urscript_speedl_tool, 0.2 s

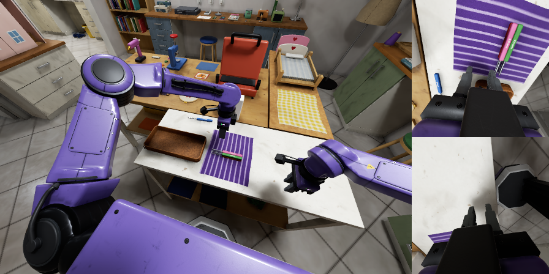R 307 511 161, 0 100 0, -28 0 -96, 24. L 80 501 403, 1 100 0, -25 0 -97, 35. Base. Camera 596, 0 80 60, 100 0 0

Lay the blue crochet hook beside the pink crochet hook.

speedl(in_tool([0.000, 0.000, 0.000, 0.00, 0.00, 0.00]), a=5) # right
rq_move(190) # right
speedl(in_tool([-0.182, -0.193, -0.014, -0.02, -0.03, -0.09]), a=5) # left
rq_move(160) # left
set_base([0.000, 0.000, 0.00])
